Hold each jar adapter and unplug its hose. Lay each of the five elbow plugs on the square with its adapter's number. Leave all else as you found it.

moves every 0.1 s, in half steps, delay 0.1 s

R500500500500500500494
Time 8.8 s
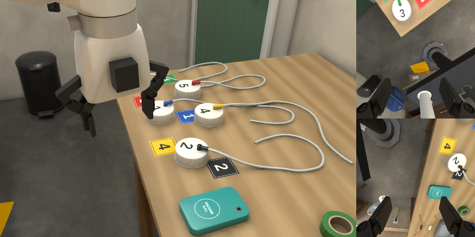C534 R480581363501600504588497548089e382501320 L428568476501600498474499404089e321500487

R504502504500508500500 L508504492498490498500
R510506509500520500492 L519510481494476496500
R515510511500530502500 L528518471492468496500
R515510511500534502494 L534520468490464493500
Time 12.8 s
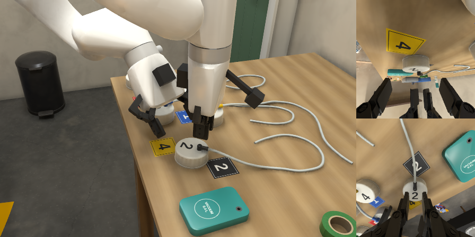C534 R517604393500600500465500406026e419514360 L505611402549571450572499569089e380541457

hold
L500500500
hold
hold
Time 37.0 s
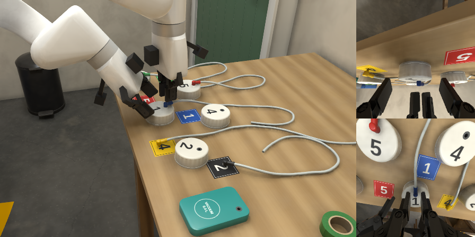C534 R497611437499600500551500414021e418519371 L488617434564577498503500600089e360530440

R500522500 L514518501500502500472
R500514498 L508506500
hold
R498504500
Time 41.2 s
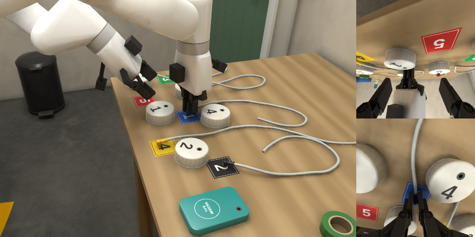C534 R511620437500600500559500419013e428531377 L487609443568574501499500600089e357525443

hold
hold
R502474500500500500503 L506500508500498500500
R502432500 L517500523500496498500
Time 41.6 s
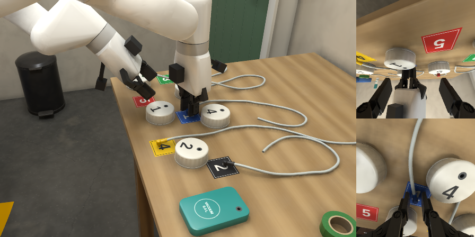C534 R511620437500600499559500419027e427531376 L487609444568574501499500600089e357525443

R503404512502508498500 L528502539500494496500
R501414528502520496500 L535504550500492496500
R494446548500530496500 L541504552500492496500
R495460562500536496500 L543502558500494496500
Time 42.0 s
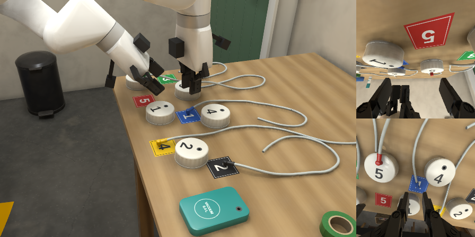C534 R511603442502600501549500413027e426529376 L494609453569572505493500600089e363528445

R499470566502538494500 L543504560500496496500
R499484560502538494500 L537504552
R498492548502528496500 L528504535
R497494528502514498500
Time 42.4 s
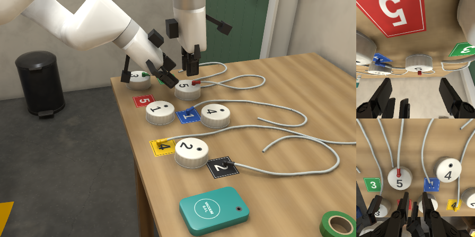C534 R511598454506600501527500404027e427535381 L501610462570571506492500600089e368530450

hold
hold
L500498504
hold
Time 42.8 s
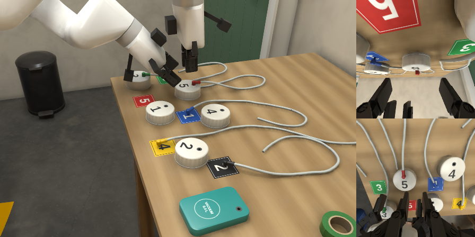C534 R510598456506600502524500403027e427538382 L502610464570571506491500600089e370531451

L500500500
L508510500
L522526503500498500500
L532540504
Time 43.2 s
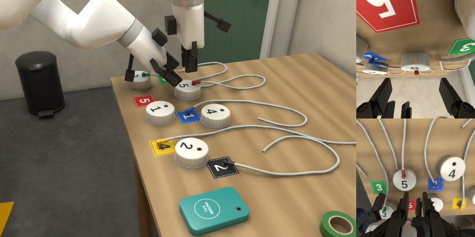C534 R510598455507600502524500403027e427538382 L504612464570571506491500600088e372533451

L532540502
L528530503
L518524501
L510512499
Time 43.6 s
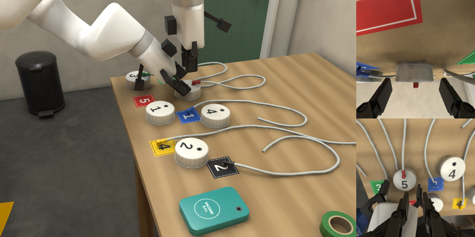C534 R510598455507600502524500403027e427538382 L509619465570571507491500600089e376539451

hold
hold
hold
L500500500500500500473
hold
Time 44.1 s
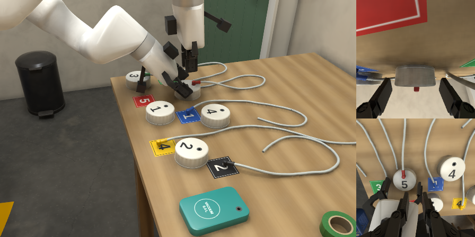C534 R510598455507600502524500403027e427538382 L510620465570571507491500600088e377541452

hold
hold
hold
hold
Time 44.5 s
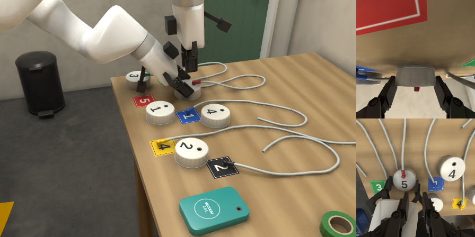C534 R510598455507600502524500403027e427538382 L510619465570571507491500600073e377541452

R498506506 L492500494
R495516516 L479500485
R493526526500498500500 L469500476
R493530528 L465500474
R497532522500498500495 L473500483
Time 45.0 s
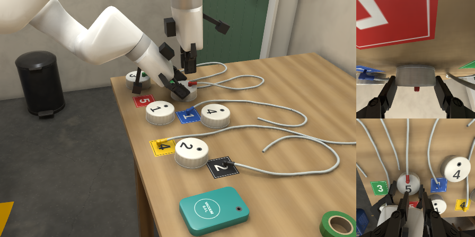C534 R509601458506600502524500403027e428540384 L506619462570571506491500600073e375539450

R497540514 L487500489
R500546504500500500495
R502542500 L500500502
R502532502
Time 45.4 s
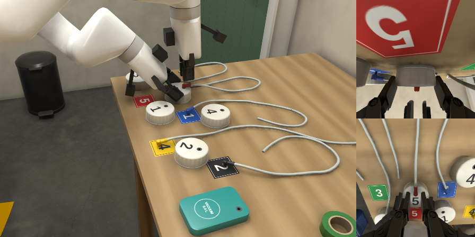C534 R509610461506600502525500403021e429544386 L503619460570571507491500600073e373537449

R500526500
R500518500
R500508500
R500508500
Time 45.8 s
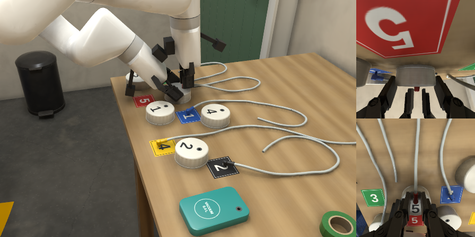C534 R509614461506600502525500403021e429545386 L503619460571571507491500600073e373537449

R500508498
hold
hold
R500506500500500498479
hold
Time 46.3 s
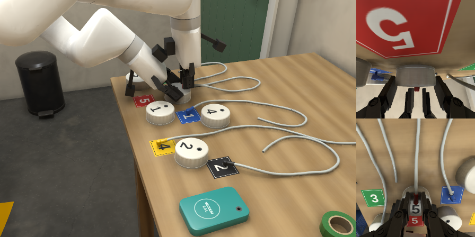C534 R509614461506600502525501403021e429545386 L503619460571570507491500600073e373537449

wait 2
L498506500
L494516500500500504500
R500502502 L492522500
R502496502500500498500 L492524500
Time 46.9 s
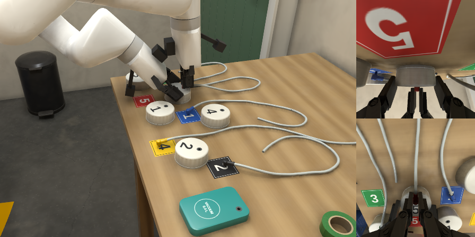C534 R509614461506600502525501403010e429545386 L502619460571570507491500600073e373537449

R502488504 L492526500
R504480504 L492528500500500506500
R502468502 L494524500
R500458500 L496514500500500504500
R500458498500500500500 L496510500500500502500
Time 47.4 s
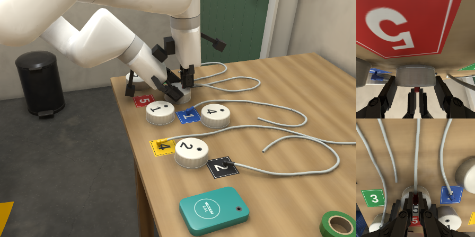C534 R509613461507600502525500403010e429545386 L503619460571570507490500600073e373537449

R496492496
L498508500
hold
hold
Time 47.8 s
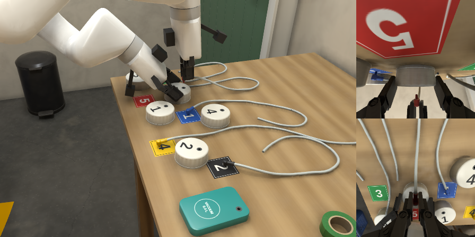C534 R509608461507600502525500403010e429544385 L502619460571571507490500600073e373537449

hold
R506488464 L514504507
R510466428 L527502511500500500500
R509452408 L535500518
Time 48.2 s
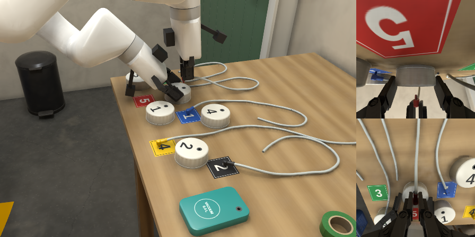C534 R510606457506600501525499403010e427537382 L504619460570571507490500600073e374539449

R490466413 L531500516
R470484418 L521500511
R462484422 L508500504500500500516
R447494437
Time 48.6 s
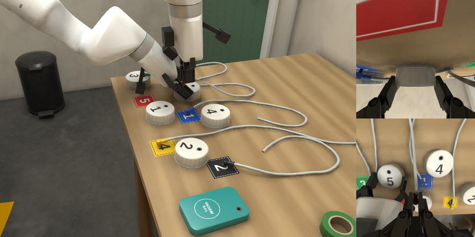C534 R507599439507600502525500403010e418520372 L510619463570571507490500600073e377542450

R436510451 L498496500
R432516468 L484478499
R432520489 L468460502500502500497
R429532518e468486498 L466452530504506502500
